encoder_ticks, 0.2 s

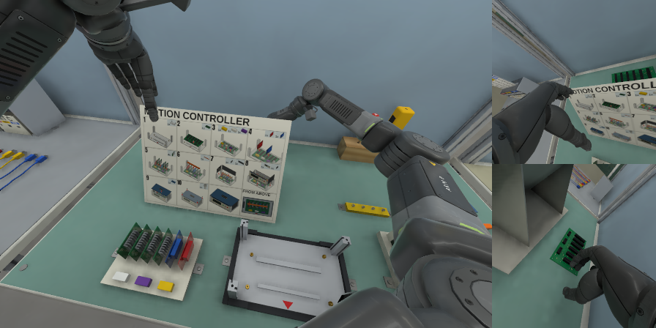R joints 78 55 -66 66 108 -71 -53, 573 -354 82, 2 4 -100, 53 85 4, 44, tips 15 18 125, 24 76 125, 6 76 125, -10 40 67, -21 39 60. L joints 103 11 -58 88 60 -112 63, 505 8 328, 0 0 -100, -100 0 0, 96, tips 15 12 123, 21 -106 124, 4 -106 125, -13 -107 122, -28 -104 102. Torso joints 270. Base. Camera 100 -35 503, 65 -29 -70, -38 -92 2
2937,2674,1295,2800,3280,1235,1447,44,15,18,125,24,76,125,6,76,125,-10,40,67,-21,39,60,3223,2178,1384,3047,2735,775,2765,96,15,12,123,21,-106,124,4,-106,125,-13,-107,122,-28,-104,102,270,0,0,2048

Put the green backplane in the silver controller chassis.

2952,2608,1258,2759,3270,1275,1461,43,15,18,125,24,77,125,6,77,126,-10,40,66,-21,39,60,3224,2177,1384,3047,2735,774,2766,96,15,12,123,21,-106,124,4,-106,125,-13,-107,122,-28,-104,102,270,0,0,2048
